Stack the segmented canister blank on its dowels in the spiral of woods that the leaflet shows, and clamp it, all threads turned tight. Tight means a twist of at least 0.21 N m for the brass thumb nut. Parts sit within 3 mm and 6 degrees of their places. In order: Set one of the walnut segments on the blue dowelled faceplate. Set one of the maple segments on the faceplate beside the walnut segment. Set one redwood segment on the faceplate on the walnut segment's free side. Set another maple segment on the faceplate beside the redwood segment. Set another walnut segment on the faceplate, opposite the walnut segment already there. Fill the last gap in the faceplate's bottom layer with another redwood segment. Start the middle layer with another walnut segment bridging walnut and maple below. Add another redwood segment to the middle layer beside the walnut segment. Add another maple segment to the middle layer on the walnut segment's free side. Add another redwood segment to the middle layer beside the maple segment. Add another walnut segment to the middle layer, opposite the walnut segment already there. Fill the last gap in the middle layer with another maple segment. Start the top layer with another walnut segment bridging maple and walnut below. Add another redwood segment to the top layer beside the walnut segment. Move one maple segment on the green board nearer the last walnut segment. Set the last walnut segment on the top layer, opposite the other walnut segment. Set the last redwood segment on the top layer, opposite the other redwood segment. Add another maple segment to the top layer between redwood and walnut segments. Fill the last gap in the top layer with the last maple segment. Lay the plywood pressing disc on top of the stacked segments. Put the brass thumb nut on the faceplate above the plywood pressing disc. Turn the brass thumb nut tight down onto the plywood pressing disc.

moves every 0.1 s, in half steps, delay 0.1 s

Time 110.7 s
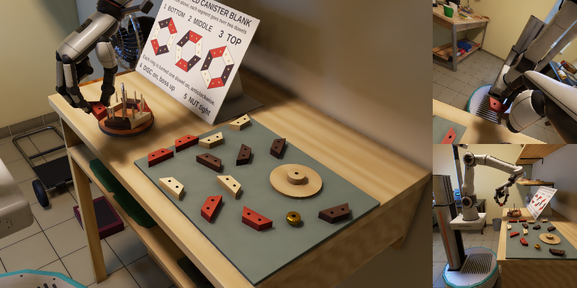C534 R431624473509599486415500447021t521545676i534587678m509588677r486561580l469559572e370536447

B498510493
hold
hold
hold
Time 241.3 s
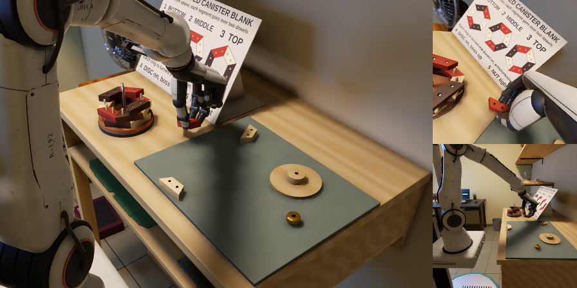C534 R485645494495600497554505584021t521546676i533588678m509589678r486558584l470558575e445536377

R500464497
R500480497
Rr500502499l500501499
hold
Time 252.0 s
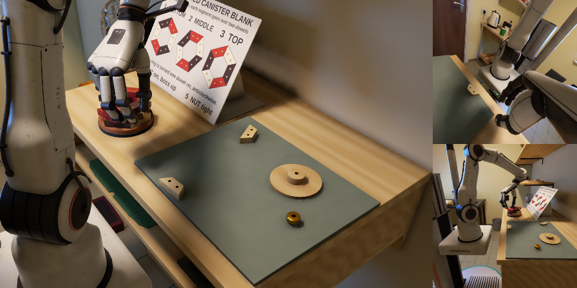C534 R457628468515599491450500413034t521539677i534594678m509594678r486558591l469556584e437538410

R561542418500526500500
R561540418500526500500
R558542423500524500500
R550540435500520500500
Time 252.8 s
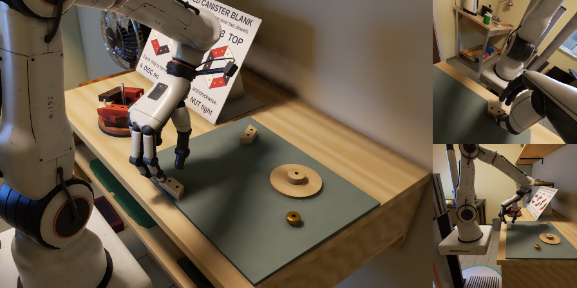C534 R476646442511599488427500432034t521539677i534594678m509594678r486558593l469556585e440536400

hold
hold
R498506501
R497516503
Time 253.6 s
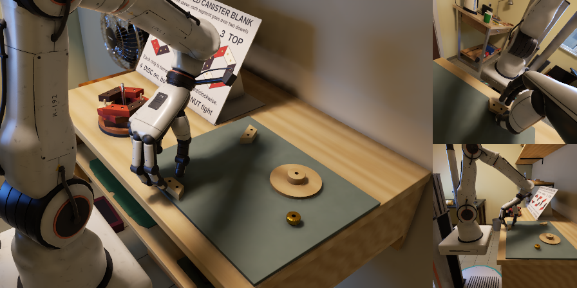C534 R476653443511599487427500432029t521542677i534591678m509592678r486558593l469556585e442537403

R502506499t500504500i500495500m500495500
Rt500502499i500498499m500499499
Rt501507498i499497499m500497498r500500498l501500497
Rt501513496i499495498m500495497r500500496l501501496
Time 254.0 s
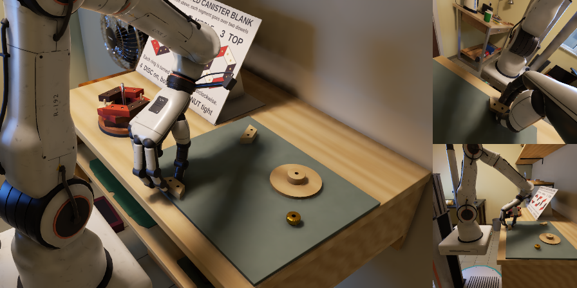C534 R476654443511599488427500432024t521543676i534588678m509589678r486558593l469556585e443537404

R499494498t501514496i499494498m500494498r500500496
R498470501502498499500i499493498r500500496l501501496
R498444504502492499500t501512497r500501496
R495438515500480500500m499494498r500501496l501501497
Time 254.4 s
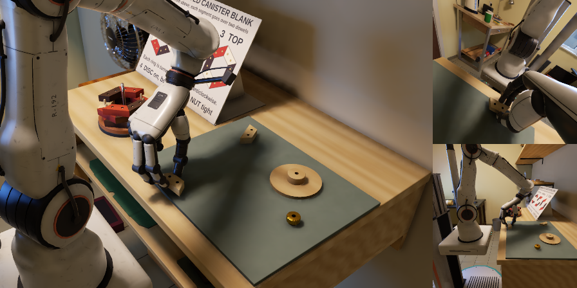C534 R476647443512599489429501430021t521545676i533588678m509588677r486558587l470557579e440536400

R491450526498470501500r500501496l500501497
R488464532497464500500
R488474532499462498500r500501496l500501497
R486480533499462498500
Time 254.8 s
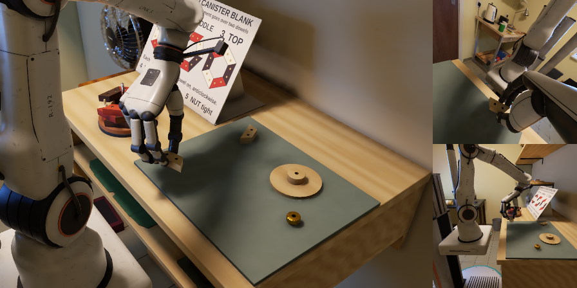C534 R474639450515599492449501414021t521545676i533588678m509588677r486559583l469558575e438536400

R488484532500462500500r499501497l500501497
R489486530500462500500
R488486529500462500500r499502498
R488484532500462500500
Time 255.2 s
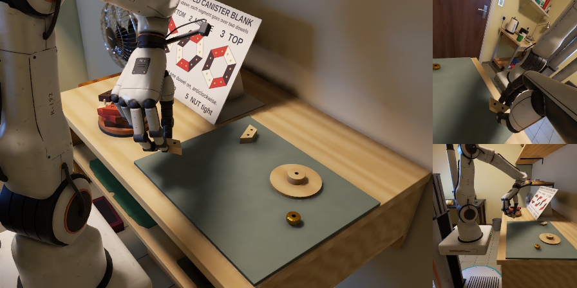C534 R472636456516599496472500404021t521545676i533588678m509588677r486559580l469559573e437536401

R489484530500462500500
R489486530500462500500
R489486530500462500500
R489484530500462500500
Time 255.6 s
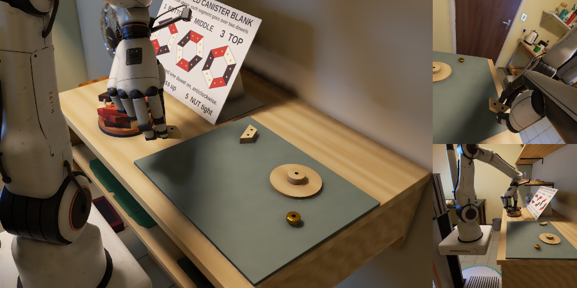C534 R469633464517599500501500400021t521545676i533588678m509588677r485561579l469559572e435536401

R489484530502462499500
R489486530502464499500
R489484530500462500500
R489484530500462500500
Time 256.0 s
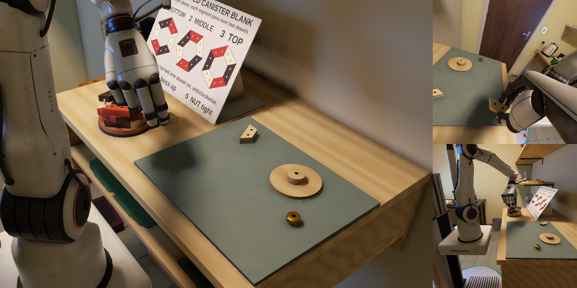C534 R466629472516599505533500406021t521545676i533588678m509588677r485561579l469559572e433536400

R491484529503462500500
R489484530503462500500
R491486529500462500500
R489488530500462500500
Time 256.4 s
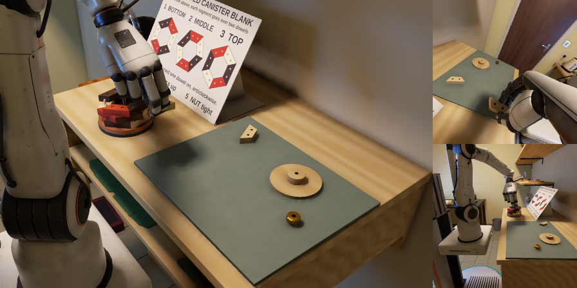C534 R464626479514599510559500419021t521545676i533588678m509588677r485561579l469559572e433535398

R489488530503462500500
R491488529503462500500
R491490529500462500500
R491492532500462500500
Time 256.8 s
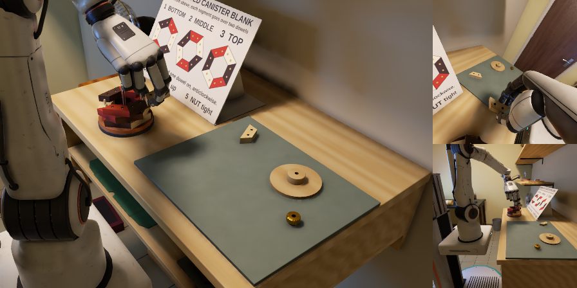C534 R461624487510599513580500439021t521545676i533588678m509588677r485561579l469559572e432535395

R491492532503462500500
R491494529503464500500
R491496529503464500500
R491498532501462502500
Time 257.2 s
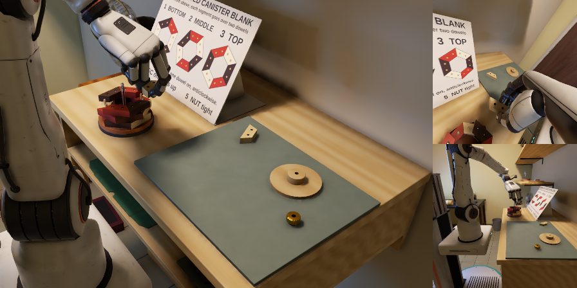C534 R459623494506599516593500464021t521545676i533588678m509588677r485561579l469559572e432535392

R491498529501462502500
R492498531503462500500
R492498531503462500500
R492498531503462500500
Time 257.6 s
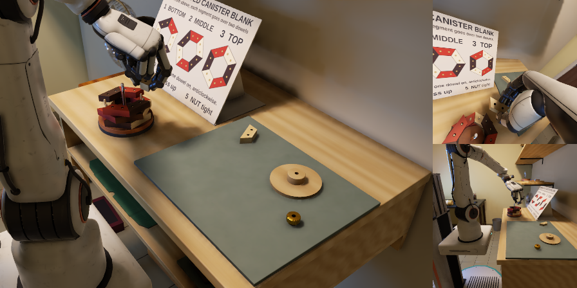C534 R457623501502599517599500489021t521545676i533588678m509588677r485561579l469559572e433535390

R492498531503462500500
R492502531501462502500
R492508531501464502500
R491524526503466503500t500512497
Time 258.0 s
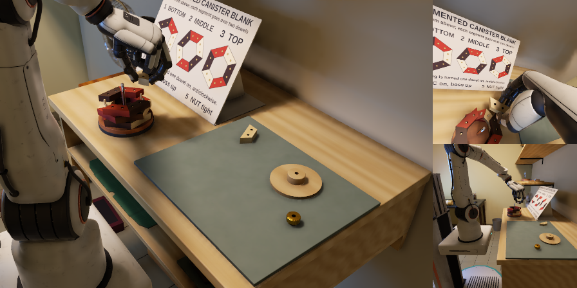C534 R454624508497599516598500518021t521545676i533588678m509588677r485561579l469559572e433535387

R493540522504470502500
R498548513503484500500
R500546503503496500500
R502528499
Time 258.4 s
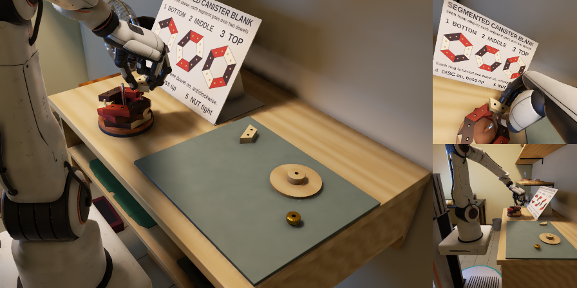C534 R453634513494599516594500535021t521545676i533587678m509588677r485561579l469559572e433535389

R502508496
hold
hold
R502500499
R502502499
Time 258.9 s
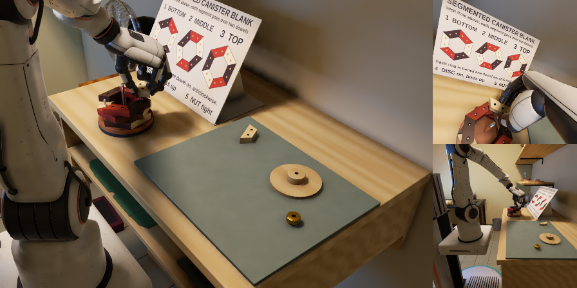C534 R453635513494598517594500535021t521545676i533587678m509588677r485561579l469559572e433535389

R500504497
R502506496502500499500
R502506496
R502506499
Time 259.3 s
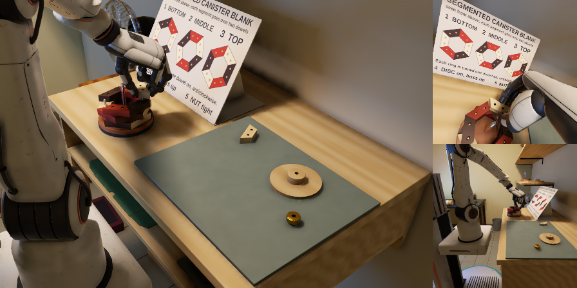C534 R453636512494598517594499535021t521545676i533587678m509588677r485561579l469559572e433535390

R502506499
R502508499
R502508496
R502508496
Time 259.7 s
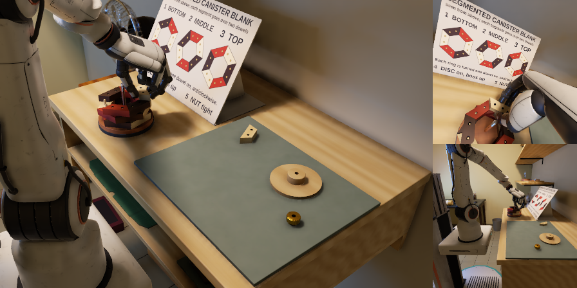C534 R453638513494598517594499535021t521545676i533587678m509588677r485561579l469559572e433535390

R503508497
R502510499
R500510497
R502510496
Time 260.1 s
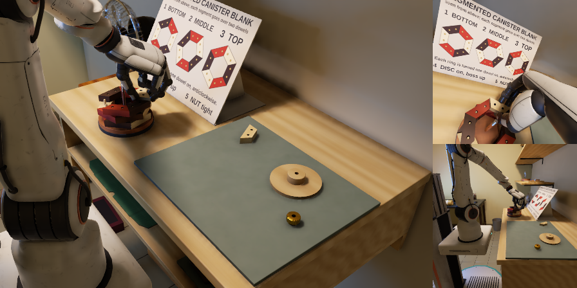C534 R453640512494598517594499535021t521545676i533587678m509588677r485561579l469559572e433535391

R503508497
hold
hold
Rt501510498i499495499m500496499
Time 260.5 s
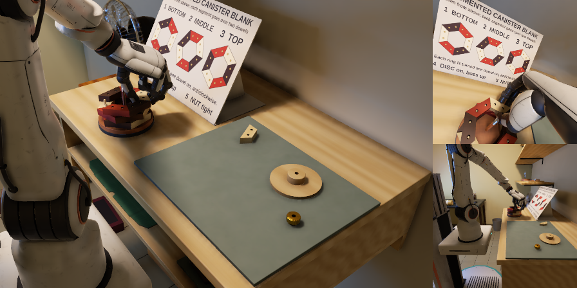C534 R453641512494598517594499535022t521544676i533587678m509588677r485561579l469559572e432535392

R500498497t500503499i500498499m500499499
Rt500499500i500501500m500501500
R502492499t500499500i500501500m500501500
R502466499t500498500i500502500m500502500
R503438497t500498500i500502500m500502500
R512424495500492500500t500497500i500504500m500503500
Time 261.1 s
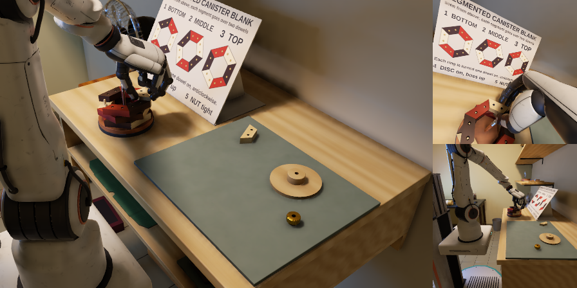C534 R453635512494598518594499535027t521542676i534590678m509590677r485561579l469559572e433535389

R522426494500480500500i500504500m500504500r500499502l500500503
R532448494500472500500t500498500r500497509l501497507
R537472491500466500500i500502500r500498506l501498505
R542488490500462500500l501498507
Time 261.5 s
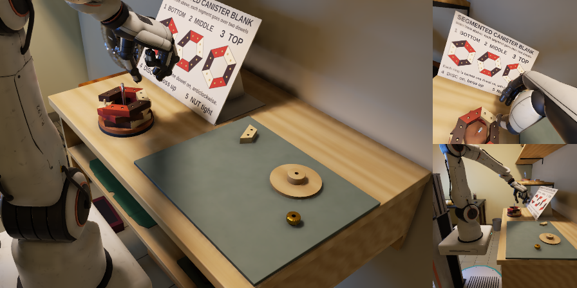C534 R459624511491598515585499553033t521539676i534594678m509594677r486558586l469557578e432535380

R542492490500462500500r501498505l501499506
R539498490500464500500l501498504
R539500490501466502500r500498504l501500502
R540500489503468500500r500500503l501500501
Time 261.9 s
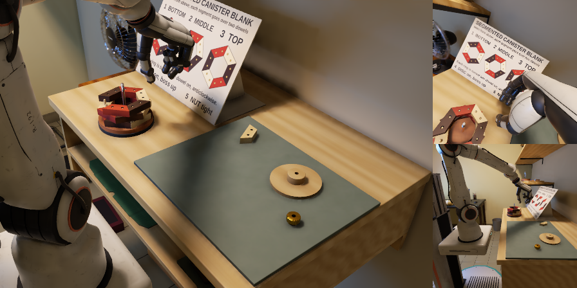C534 R466623509487598512569500572034t521539676i534594678m509594677r486556591l470555584e430536377

R539498490502468499500
R536500490500468500500r500501502
R536502493500468500500
R536504493500468500500
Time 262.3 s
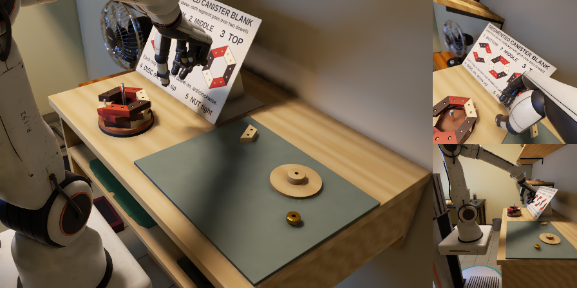C534 R474623507485598509550500587034t521539676i534594678m509594677r486556593l470556584e429535379

R537504491500466500500
R539506490500462500500
R540508491502462499500
R540512491500464500500
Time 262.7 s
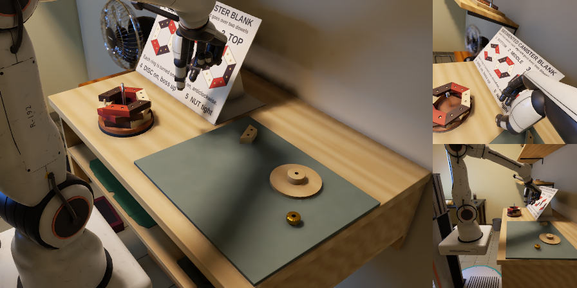C534 R483624506483599504521500598034t521539676i534594678m509594677r486557594l470556584e433535389

R540514489500462500500
R540514489500462500500
R539516490500464500500
R537516491500464500500
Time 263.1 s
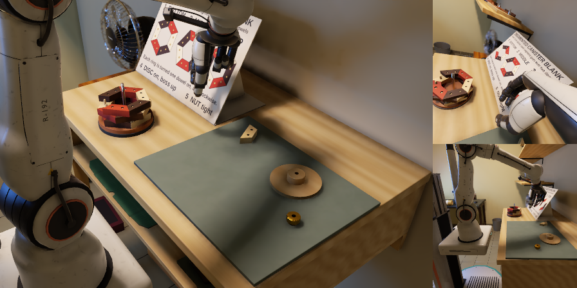C534 R492628503483599499493500600034t521539676i534594678m509594677r486557594l470556584e443536399

R539516490498462501500
R539516490498462501500
R539518490500464500500
R537516491500464500500
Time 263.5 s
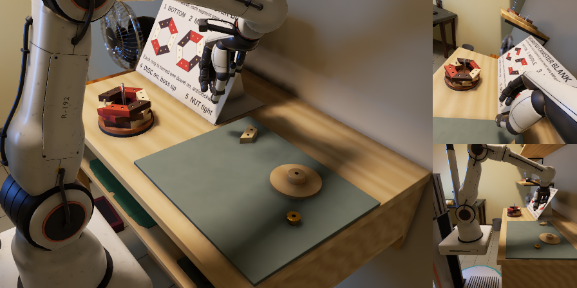C534 R500631501484599495465500594034t521539676i534594678m509594677r486557594l470556584e454540408

R536514490500464500500
R536516490498464501500
R537516491498462501500
R537516491499462498500
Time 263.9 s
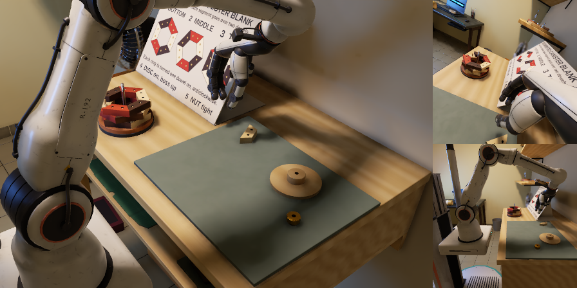C534 R509635499486599490440499580034t521539676i534594678m509594677r486557594l470556584e466547417

R536516490499464498500
R536516490499462498500
R537516491498464501500
R535518491498464501500
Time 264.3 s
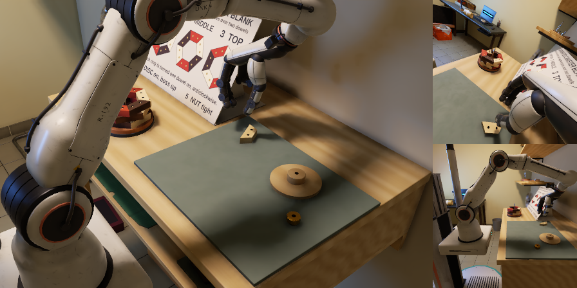C534 R516638498490599488422500563034t521539676i534594678m509594677r486557594l470556584e473553423

R533522490499466498500
R527526492499472498500
R520532493497478500500
R512530495497486500500
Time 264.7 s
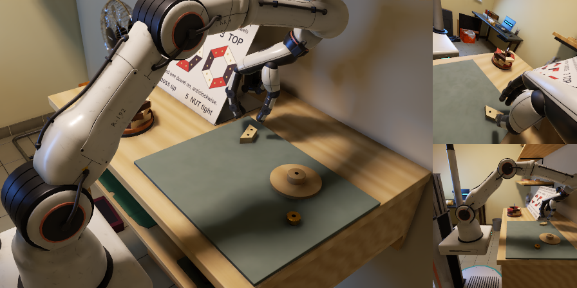C534 R523644496493599486410500543034t521539676i534594678m509594677r486557594l470556584e481562429

R505516496
hold
hold
hold
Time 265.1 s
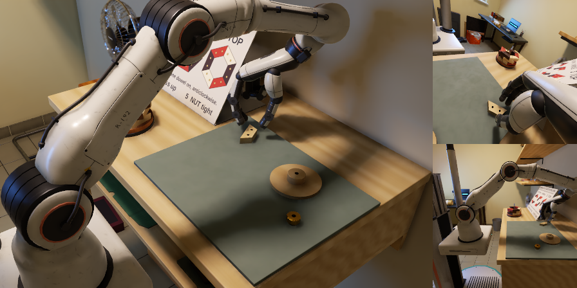C534 R524647496494599484408500539034t521539676i534594678m509594677r486557594l470556584e484565432

R500506500
R500512500
R499520498
R497524497t500502500i500498500m500498500
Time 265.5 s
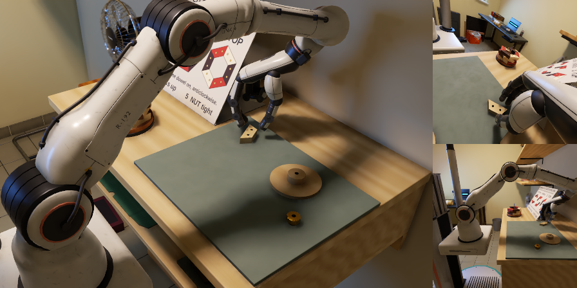C534 R524650496494599484408500539034t521539676i534594678m509594677r486557594l470556584e484566432

R500522497t500504500i500496500m500496500
R500514497i500496500
R500506497t500504500i500496500m500496500
Rt500503500i500496500m500496500
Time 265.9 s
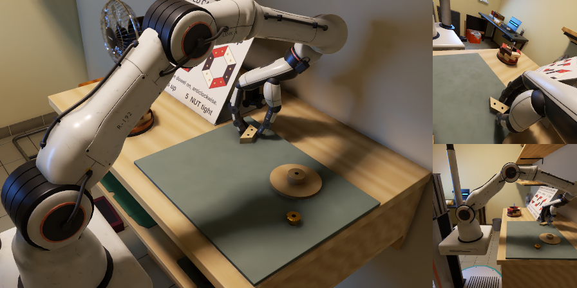C534 R525653496494599484408500539025t521543676i534590678m509590678r486557594l470556584e485567433

R499498498t500503500
Rt501503499i500499499m500499499r500501499l500500499
R497494497t501509497i499497498m500497498r500500496l500500497
R495468497503498500500t501514496i499495498m500495498l501500496
R487440498503496500500i499494499r500500496l501501496
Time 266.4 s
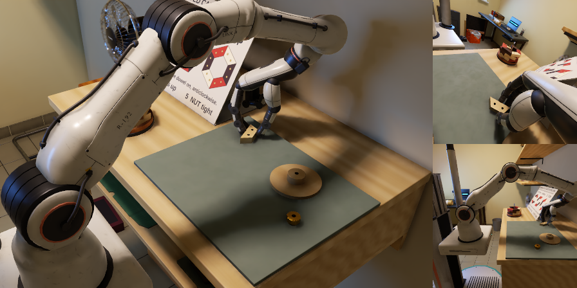C534 R524653496494599484408500539022t521545676i533589677m509588677r486557591l470556582e484566432

R458430497500490500500r500500496l501501496
R424440495498484501500i499493498m500494497r499500496l501501497
R401452493497480500500m500493498r499501496l500501497
R393464492498478501500t501512497i499493498r500501496l500501497
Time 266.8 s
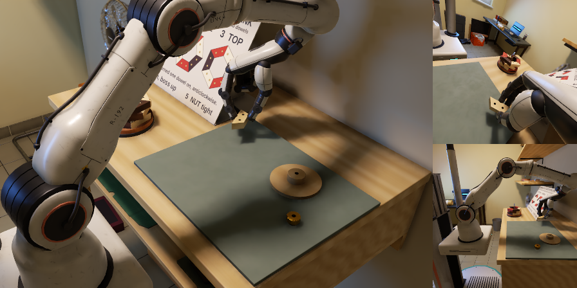C534 R516641495495599485405500533021t521546676i533588678m509588677r486557587l470557578e478559430

R390472495498478501500
R390472498498476501500r500501496l500501497
R389470501498476501500
R389470504498476504500
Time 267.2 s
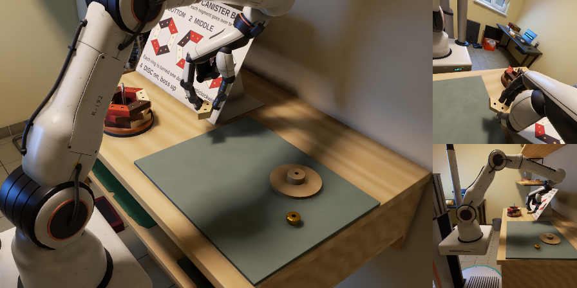C534 R493634495499599484401501516021t521545676i533588678m509588678r486558582l470558575e464550426

R390470508498476504500m499494497r499502499l500501499
R391470512498476501500
R390470516498476501500
R391472521498476504500r500502499
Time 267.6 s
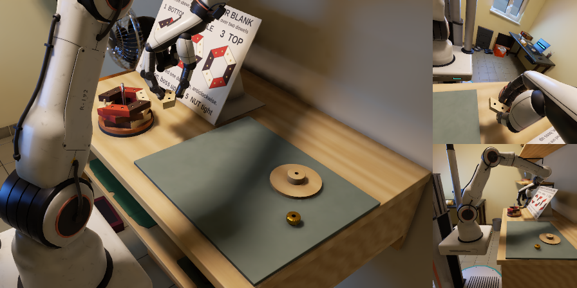C534 R466627498502599484400502495021t521545676i533588678m509588677r486560580l469560573e450545425

R395478525500476503500
R393486529500474503500
R393492532500474503500
R395500535500476503500
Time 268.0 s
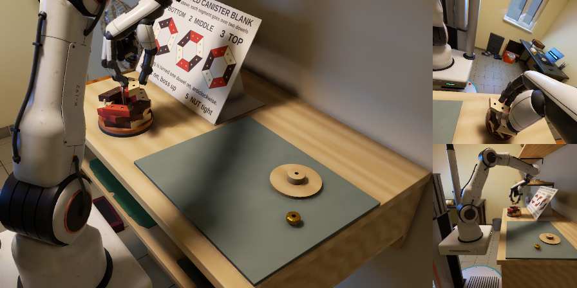C534 R443623504505598483403501476021t521545676i533588678m509588677r486561579l469560572e443546430

R414524529500480503500
R439546521501484502500
R467554510501492502500
R489548502
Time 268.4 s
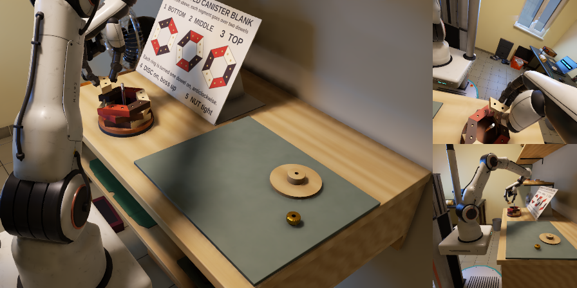C534 R427629510508598484407501462021t521545676i533588678m509588677r486561579l469560572e438550438

R502530499
R503510497
hold
hold
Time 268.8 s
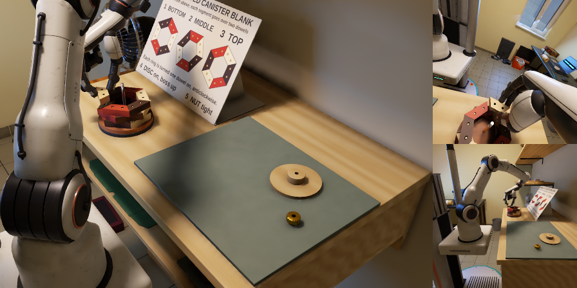C534 R426635511507598484407500462021t521545676i533588678m509588677r486561579l469560572e439551438

hold
R502500499
R502504499
R503506497498498501500
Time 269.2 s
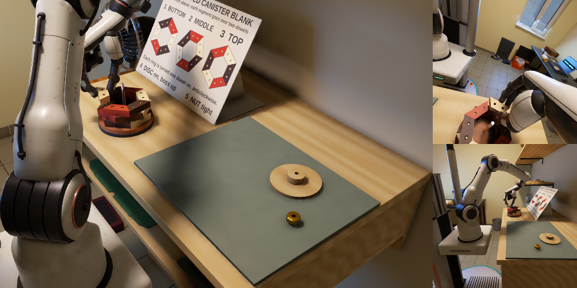C534 R426635511507598484407500462021t521545676i533588678m509588677r486561579l469560572e439551438

R502506496
R500506497
R500506497
R500508497
